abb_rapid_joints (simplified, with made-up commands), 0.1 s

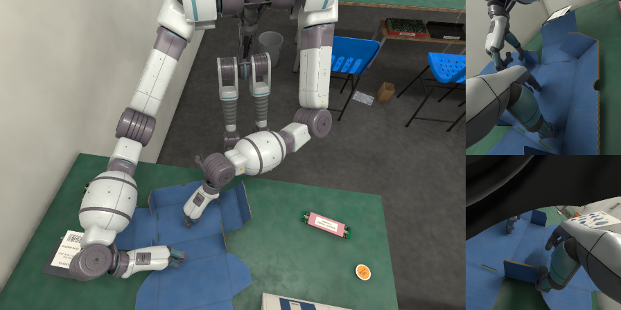R joints 60 34 -14 55 81 -95 -93, 770 -410 60, 7 15 -99, 4 99 16, 28, tips 21 25 133, 24 92 135, 9 54 93. L joints 57 2 -64 89 23 -69 20, 608 -298 21, 1 0 -100, -68 74 0, 70, tips 21 4 153, 21 -118 155, 8 -55 81. Torso joints 516. Base. Camera 897 -195 930, -50 6 -86, 15 99 -2
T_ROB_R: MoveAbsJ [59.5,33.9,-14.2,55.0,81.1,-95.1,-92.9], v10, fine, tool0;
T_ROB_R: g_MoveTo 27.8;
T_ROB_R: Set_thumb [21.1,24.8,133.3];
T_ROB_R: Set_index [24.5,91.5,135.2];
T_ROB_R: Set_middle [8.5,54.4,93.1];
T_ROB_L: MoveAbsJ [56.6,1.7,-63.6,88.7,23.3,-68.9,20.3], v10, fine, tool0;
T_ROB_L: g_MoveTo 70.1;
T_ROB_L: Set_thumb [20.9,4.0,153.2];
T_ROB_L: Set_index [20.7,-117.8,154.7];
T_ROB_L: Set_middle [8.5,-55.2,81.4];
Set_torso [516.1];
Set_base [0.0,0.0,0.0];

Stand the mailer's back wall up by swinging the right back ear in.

T_ROB_R: MoveAbsJ [55.0,35.7,-10.8,61.6,84.1,-94.7,-91.3], v300, fine, tool0;
T_ROB_R: g_MoveTo 28.0;
T_ROB_R: Set_thumb [25.5,24.3,133.4];
T_ROB_R: Set_index [24.7,91.3,135.7];
T_ROB_L: MoveAbsJ [56.3,1.7,-64.0,87.5,22.8,-68.2,20.1], v150, fine, tool0;
T_ROB_L: g_MoveTo 54.5;
T_ROB_L: Set_thumb [21.9,-3.0,154.2];
T_ROB_L: Set_index [21.7,-112.8,155.7];
T_ROB_L: Set_middle [9.3,-54.6,79.8];
Set_torso [515.0];
Set_base [-0.1,0.0,0.0];
